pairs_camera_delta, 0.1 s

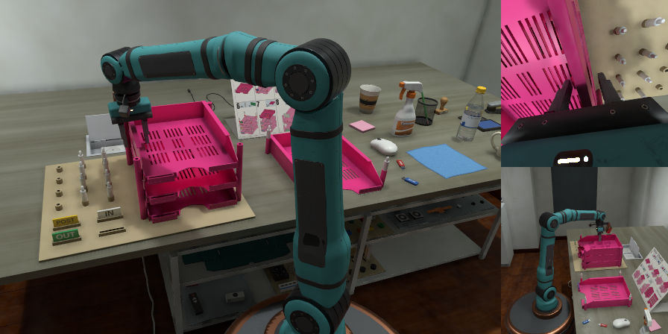R -333 -77 1205, 2 84 54, -93 21 -29, 49. Camera 734, 4 -85 -52

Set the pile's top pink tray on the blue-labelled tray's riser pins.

position x=+0 y=-1 z=+0 grip=-40
